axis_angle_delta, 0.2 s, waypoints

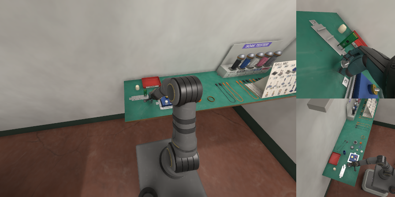R 513 26 818, 0 0 -100, 100 -1 0, 21, tips 13 21 104, 20 54 106, 5 55 106. Base. Camera 15 145 1470, 62 -12 -78, -18 -98 0

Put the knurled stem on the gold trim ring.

position: 0.0 0.0 1.7; gripper: 0.6; thumb: 0.1 1.2 -0.3; index: -0.1 -0.7 -0.2; middle: 0.0 -0.7 -0.3
base: 0.0 0.0 0.0
